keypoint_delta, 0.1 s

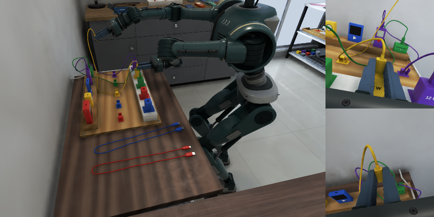R -322 370 1044, -88 42 -22, -25 -1 97, 11. L -126 522 1019, -97 5 -25, -25 0 97, 15. Base. Camera 614, 0 62 79, 100 0 0

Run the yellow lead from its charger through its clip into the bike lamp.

R498501500498501511503501490 L498506499505510486498509514 B500500500
